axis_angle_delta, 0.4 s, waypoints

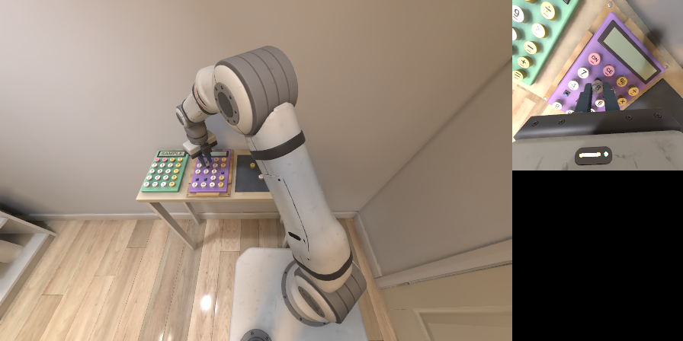R 479 370 65, 0 0 -100, 73 -68 0, 19. Camera -1 153 628, 62 2 -79, 3 -100 0

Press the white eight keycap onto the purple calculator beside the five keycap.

position: 0.0 0.0 -0.8; rotation: 0.32 -0.29 -0.90 0.2; gripper: 0.9
